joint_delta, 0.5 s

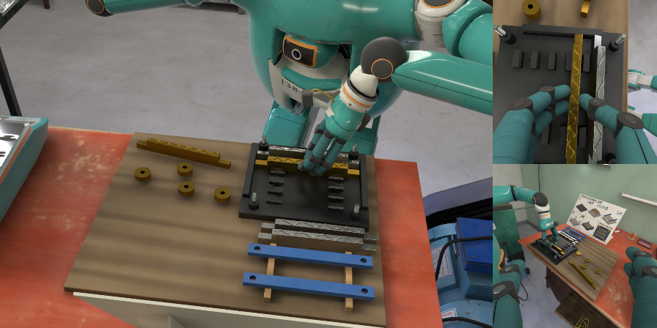R joints 21 67 95 143 -45 86 -88, 247 -266 317, 63 71 -32, 78 -58 23, 126, tips 0 -75 146, 12 74 147, -12 74 147. L joints 94 72 -51 134 -91 74 -80, 408 84 54, 11 -39 -91, -96 -27 0, 10, tips 0 13 145, 12 -14 147, -12 -14 147. Torso joints 346. Base. Camera 1238 272 725, -73 -27 -63, -38 93 3

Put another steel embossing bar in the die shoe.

L551511532456578558425538t500520500i500483500m500483500 B500500500
